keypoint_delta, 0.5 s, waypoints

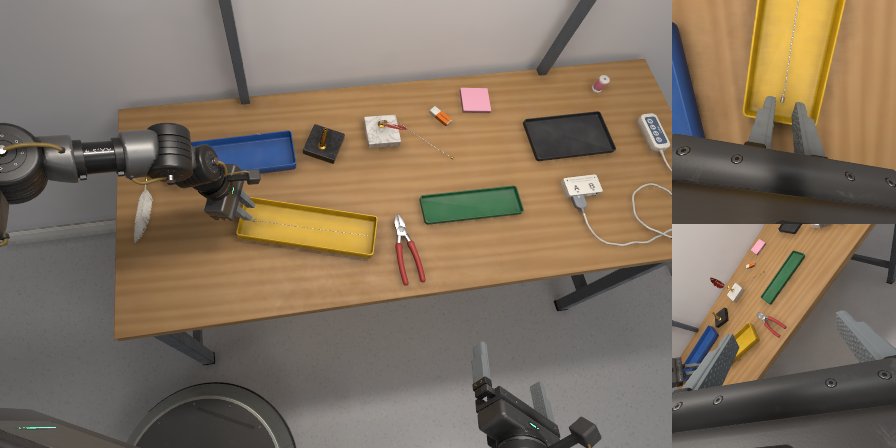R 302 745 73, 20 56 81, 82 36 -45, 110. L -153 992 445, 36 93 0, -17 6 -98, 20. Base. Camera 1060, 4 92 39, 100 -5 0

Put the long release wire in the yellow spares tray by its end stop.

R500500500 L486422500489504441511496559 B500500499
